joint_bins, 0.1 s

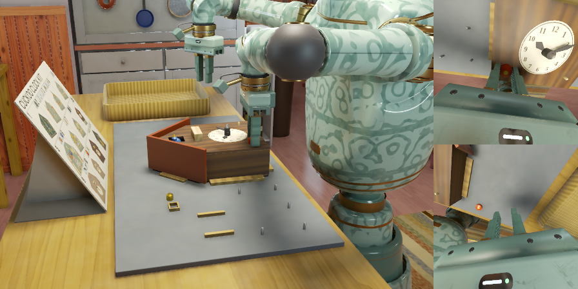R joints 112 60 -92 125 -118 116 -10, 400 -249 175, 0 -1 -100, 60 -80 0, 23. L joints 106 26 -99 127 122 -98 -54, 345 68 99, 0 0 -100, -8 -100 0, 24. Torso joints 295. Base. Camera 641 1027 475, -20 -91 -36, -98 21 -1

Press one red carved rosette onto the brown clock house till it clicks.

128 128 128 128 128 128 128 54 127 128 128 127 127 128 127 0 128 128 128 128
